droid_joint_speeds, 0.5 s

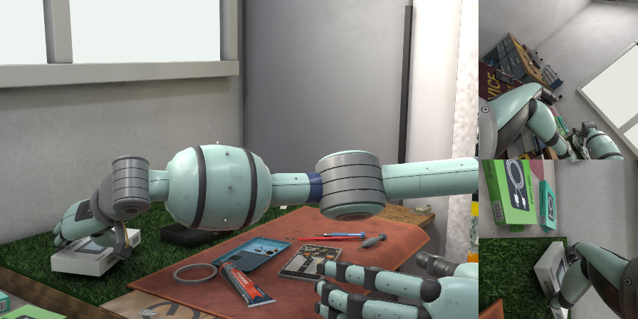R joints 81 18 -59 33 8 -77 15, 767 -436 28, -19 -69 -70, 96 -29 2, 81, tips 16 10 125, 21 108 120, 4 103 125, -12 103 122. L joints 37 37 -48 145 -6 -61 138, 464 14 158, 41 -91 -2, -91 -41 -9, 96, tips 15 12 123, 21 -106 124, 4 -106 125, -13 -107 122. Torso joints 158. Camera 643 459 344, -12 -98 -18, -99 12 -1

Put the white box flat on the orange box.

[-0.01, 0.02, 0.00, 0.04, 0.00, -0.02, 0.00, 0.30, 0.000, -0.015, 0.004, 0.001, 0.012, -0.002, 0.001, 0.010, 0.001, 0.000, -0.006, 0.000, 0.00, 0.00, 0.00, 0.00, 0.00, 0.00, 0.00, 0.00, 0.000, 0.000, 0.000, 0.000, 0.000, 0.000, 0.000, 0.000, 0.000, 0.000, 0.000, 0.000, 0.000]
